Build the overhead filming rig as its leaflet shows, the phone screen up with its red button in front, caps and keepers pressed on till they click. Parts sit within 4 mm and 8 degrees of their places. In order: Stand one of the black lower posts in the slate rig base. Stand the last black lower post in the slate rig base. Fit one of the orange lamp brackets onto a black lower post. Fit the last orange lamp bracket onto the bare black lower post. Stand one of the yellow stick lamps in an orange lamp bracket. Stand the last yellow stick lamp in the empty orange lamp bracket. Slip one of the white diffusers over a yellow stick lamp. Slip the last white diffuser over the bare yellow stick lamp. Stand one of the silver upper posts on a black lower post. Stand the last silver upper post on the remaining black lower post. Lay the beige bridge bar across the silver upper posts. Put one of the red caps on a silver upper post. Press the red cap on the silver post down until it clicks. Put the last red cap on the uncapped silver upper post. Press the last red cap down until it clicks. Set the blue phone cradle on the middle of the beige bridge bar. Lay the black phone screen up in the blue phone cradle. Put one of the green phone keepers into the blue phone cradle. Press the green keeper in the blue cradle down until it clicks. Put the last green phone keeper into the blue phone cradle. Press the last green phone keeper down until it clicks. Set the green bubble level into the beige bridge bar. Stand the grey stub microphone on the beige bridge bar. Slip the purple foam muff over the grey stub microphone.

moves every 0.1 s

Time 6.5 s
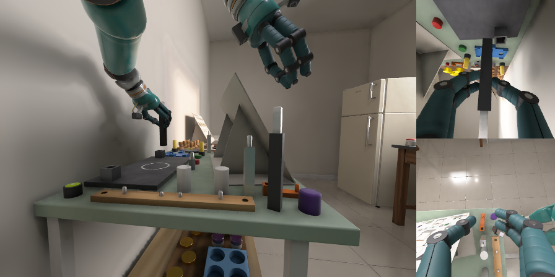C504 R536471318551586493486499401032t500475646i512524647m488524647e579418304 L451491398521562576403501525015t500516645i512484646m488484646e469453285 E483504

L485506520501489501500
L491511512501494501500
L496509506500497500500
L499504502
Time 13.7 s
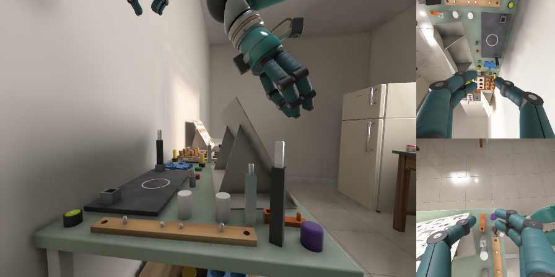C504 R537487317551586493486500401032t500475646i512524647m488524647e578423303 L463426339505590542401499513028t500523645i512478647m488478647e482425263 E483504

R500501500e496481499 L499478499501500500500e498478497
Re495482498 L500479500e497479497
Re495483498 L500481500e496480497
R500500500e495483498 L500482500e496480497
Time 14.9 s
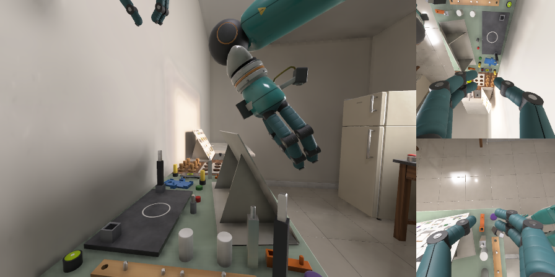C504 R537506315551586492486499401032t500475646i512524647m488524647e574428299 L464433338506591542401500513028t500523645i512478647m488478647e479428258 E483504

L500497499
hold
E500503
E499521
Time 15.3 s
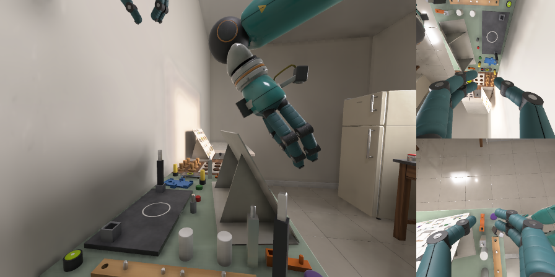C504 R537506315551586492486499401032t500475646i512524647m488524647e574428299 L463432338506590542401500513028t500523645i512478647m488478647e479427258 E483504

E498550
E498576
E497586
E498573
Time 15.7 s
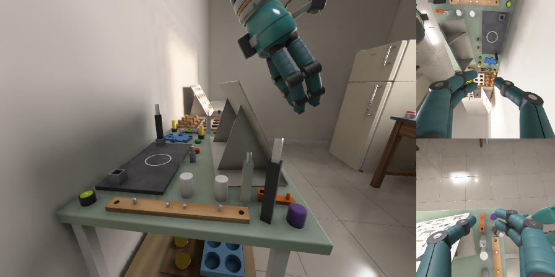C522 R537498316551586493487500401032t500475646i512524647m488524647e573420300 L462425338505590542401500512028t500523645i512478647m488478647e478420259 E482522

hold
hold
hold
hold
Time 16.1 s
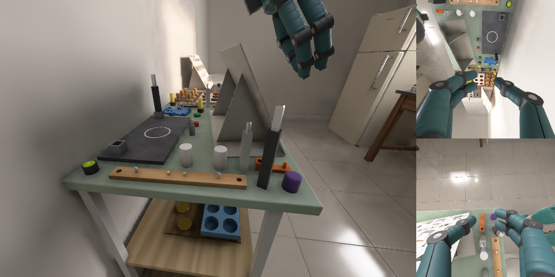C528 R536496317551586493487500401032t500475646i512524647m488524647e573417301 L462422339505590542401500512028t500523645i512478647m488478647e478417260 E482528

hold
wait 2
R496497496500490496500
R491496493500481491500
R489499491500476489500
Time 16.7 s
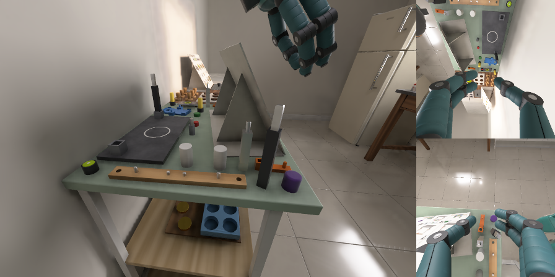C528 R535495316556583501501500400032t500475646i512524647m488524647e568416302 L462422339505590542401500512028t500523645i512478647m488478647e478417260 E482528

R490504490501474488500
R490506491502473488500
R491506491504473488500
R492505491505473489500e468495495
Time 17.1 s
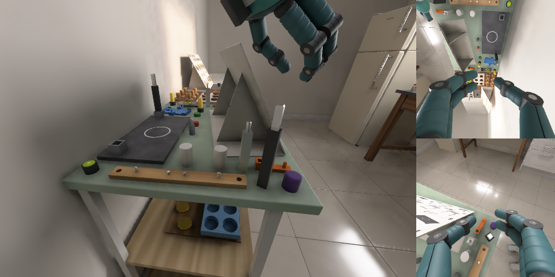C528 R531497312565571528539500408032t500475646i512524647m488524647e556416302 L462422339505590542401500512028t500523645i512478647m488478647e478417260 E482528

R492506491506473489500e468496495
R491506490507474490500e467500495
R492508490507475491500e467503495
R494511492507478493500e469505496
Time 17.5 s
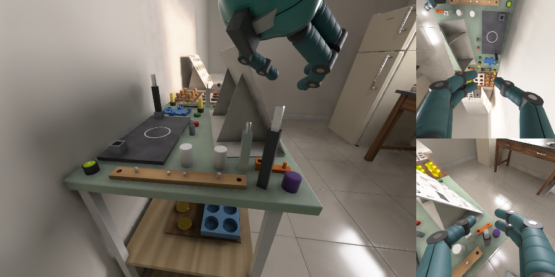C528 R527499309558556559572499430032t500475646i512524647m488524647e541415300 L462422339505591542401500512028t500523645i512478647m488478647e478417260 E482528

R496512494506483496500e472503494
R498508497503491498500e482502495
R499503499
hold
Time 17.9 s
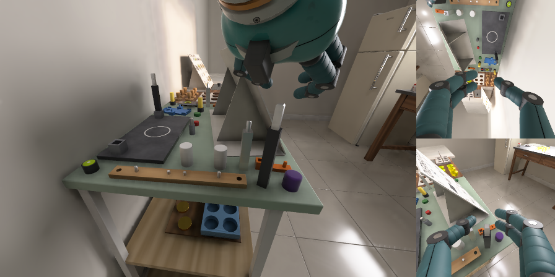C528 R526502308550550571582499443032t500475646i512524647m488524647e533416298 L462422339505590542401500512028t500523645i512478647m488478647e478417260 E482528

R500500500
R500501500
R500510500
R501521500
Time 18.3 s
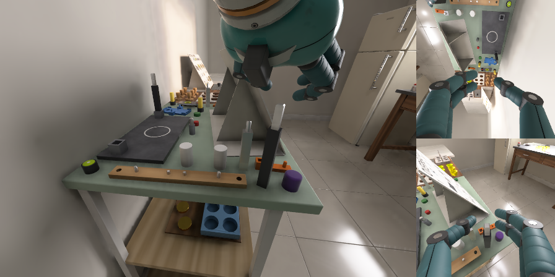C528 R526504308550550570582499442032t500475646i512524647m488524647e533418299 L462422339505590542401500512028t500523645i512478647m488478647e478417260 E482528

R501529501500501500500
R500534501
R500533500
R501529499e487525503
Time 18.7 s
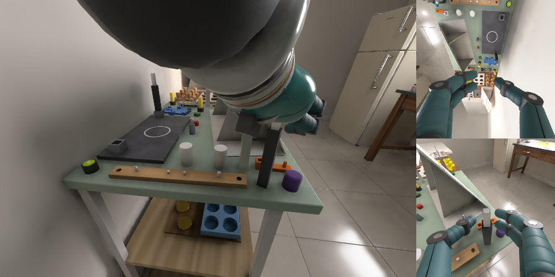C528 R526517308551550570581499441032t500475646i512524647m488524647e527430302 L462422339505590542401500512028t500523645i512478647m488478647e478417260 E482528

R501522500500501500500
R500516500
R500510500
R500503500
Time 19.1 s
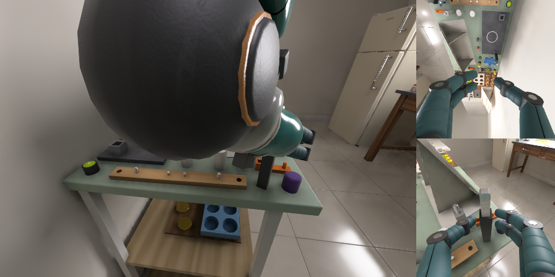C528 R526526308552550569580499441032t500475646i512524647m488524647e524437303 L462423339505590542401500512028t500523645i512478647m488478647e479417260 E482528

hold
hold
Rt500505500i500496500m500496500
Rt500509500i500492500m500492500
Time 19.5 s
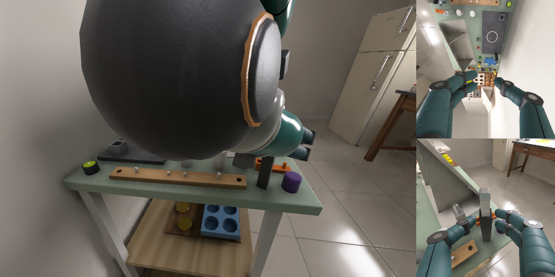C528 R526526308552550569580499441030t500476646i512523647m488523647e524437303 L462422339505590542401500512028t500523645i512478647m488478647e479417260 E482528

Rt500504499i500497499m500497499
Rt500503500i500497500m500497500
Rt500505500i500495500m500495500
Rt500504500i500496500m500496500
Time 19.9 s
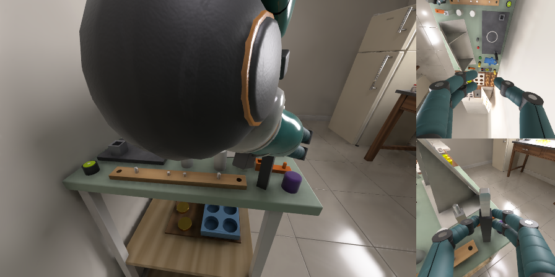C528 R526526308552550569580499441017t500483646i512517647m488517647e524437303 L462422339505590542401500512028t500523645i512478647m488478647e479417260 E482528

Rt500501500i500498500m500498500
Rt500504498i500497499m500497499
Rt500509496i500494497m500494497
Rt500511495i500492497m500492497
R500498500
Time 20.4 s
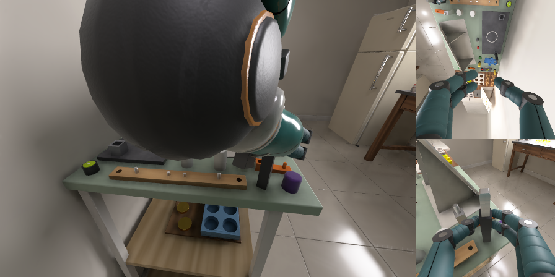C528 R526526308552550569580499441016t500484645i512516646m488516646e524437303 L462422339505590542401500512028t500523645i512478647m488478647e479417260 E482528

R498489501500499500500t500510496
R494478502i500492497
R482472505501497500500m500492497
R471470509501495500500
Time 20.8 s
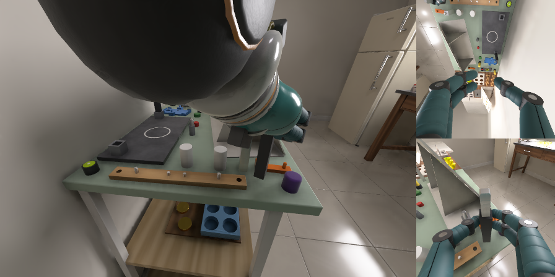C528 R523518309550550571582500443015t500484645i512516646m488516646e525430301 L462422339505590542401500512028t500523645i512478647m488478647e478417260 E482528

R461468512500493500500
R455467514500492500500
R449471515500491500500
R445478516500490500500e486489486
